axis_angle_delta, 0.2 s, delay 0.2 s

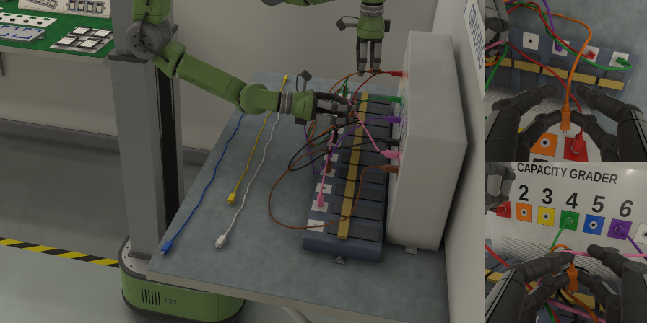R 504 -176 125, 99 15 -6, 16 -97 17, 15, tips 17 3 140, 18 34 148, -18 19 148, -18 -2 144. L 534 -29 179, 6 -5 -100, -16 99 -5, 22, tips 18 19 147, 18 -19 147, -18 -11 145, -18 11 145. Base. Camera 526 -1504 816, -18 81 -55, 97 23 2

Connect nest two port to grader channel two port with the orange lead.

right position: -0.5 0.6 -0.2; rotation: -0.92 0.35 0.18 0.8; gripper: 2.2; thumb: 0.2 -2.2 0.7; index: 0.0 -1.5 -0.2; middle: 0.0 -5.8 -4.7; ring: 0.0 4.3 -4.6
left position: -0.1 0.0 0.0; rotation: -0.39 0.04 0.92 0.2; gripper: 2.2; thumb: 0.0 0.0 0.0; index: 0.0 0.0 0.0; middle: 0.0 4.9 -4.3; ring: 0.0 -5.0 -4.5
base: 0.0 0.1 -0.1
